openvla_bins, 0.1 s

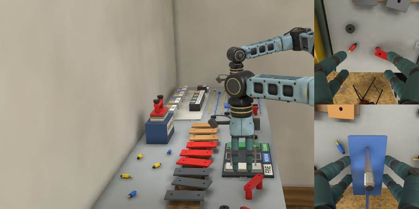R 358 -4 1971, 6 97 24, 11 -25 96, 50, tips 19 -32 131, 19 35 131, -19 34 131, -19 -32 131. L 239 158 1235, 7 97 24, 19 -25 95, 65, tips 19 40 131, 19 -41 131, -19 -41 131, -19 40 131. Base. Camera 596, -6 -97 -24

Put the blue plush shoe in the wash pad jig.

126 131 110 128 129 128 82 128 128 128 128 128 128 128 128 128 128 128 128 128 128 128 128 128 128 148 128 128 128 128 128 128 128 128 128 128 128 128 128 128 128
